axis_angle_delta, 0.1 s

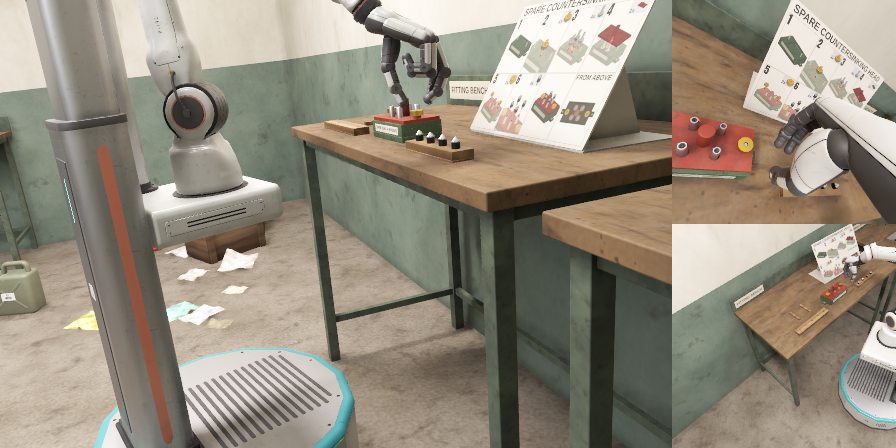R 449 -275 963, 2 -1 -100, 78 -63 2, 32, tips 21 40 176, 34 93 178, 9 93 178, -14 57 94, -31 55 85. Base. Camera -375 -1227 1058, 50 82 -28, 83 -55 -11

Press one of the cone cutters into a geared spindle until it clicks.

position: -3.2 -3.7 -1.1; rotation: -0.68 -0.41 -0.61 0.7; gripper: 3.2; thumb: 0.0 -0.1 0.0; index: 0.0 0.1 0.0; middle: 0.0 0.0 0.0; ring: 0.0 0.0 -0.1; little: 0.0 0.0 0.0
base: 0.0 0.0 0.0
